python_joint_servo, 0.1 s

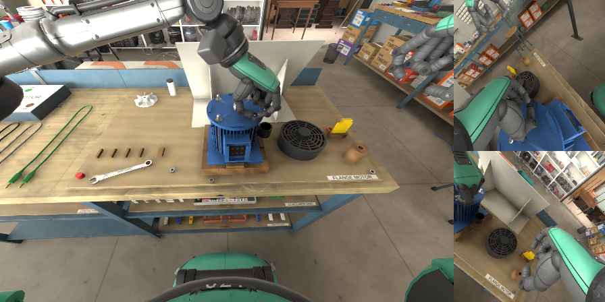R joints 124 95 -77 128 97 -88 25, 383 -327 275, 1 0 -100, 99 17 1, 24, tips 16 20 106, 17 74 107, 7 43 74, -10 40 66, -21 39 60. L joints 106 26 -84 98 111 -64 -21, 430 -79 180, 0 0 -100, 3 100 0, 2, tips 18 -34 106, 19 -58 107, 7 -45 63, -10 -43 56, -22 -41 51. Torso joints 227. Base. Head -2 43. Camera 144 -2 411, 63 -3 -78, -3 -100 1
right.servo_j([2.164, 1.660, -1.345, 2.235, 1.689, -1.528, 0.439])
right.gripper.move(0.024)
right.move_thumb(0.016, 0.020, 0.106)
right.move_index(0.017, 0.074, 0.107)
right.move_middle(0.007, 0.043, 0.074)
right.move_ring(-0.010, 0.040, 0.066)
right.move_little(-0.021, 0.039, 0.060)
left.servo_j([1.855, 0.458, -1.468, 1.710, 1.936, -1.110, -0.370])
left.gripper.move(0.002)
left.move_thumb(0.018, -0.034, 0.106)
left.move_index(0.019, -0.058, 0.107)
left.move_middle(0.007, -0.045, 0.063)
left.move_ring(-0.010, -0.043, 0.056)
left.move_little(-0.022, -0.041, 0.051)
torso.move(0.227)
base.move(0.000, 0.000, 0.000)
head.move(-0.034, 0.749)

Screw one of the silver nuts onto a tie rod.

right.servo_j([2.166, 1.661, -1.343, 2.235, 1.691, -1.529, 0.438])
right.move_index(0.016, 0.074, 0.108)
right.move_little(-0.021, 0.039, 0.059)
left.servo_j([1.772, 0.314, -1.378, 1.469, 2.108, -1.385, -0.910])
left.gripper.move(0.000)
left.move_thumb(0.019, -0.044, 0.102)
left.move_index(0.020, -0.048, 0.102)
left.move_little(-0.021, -0.040, 0.052)
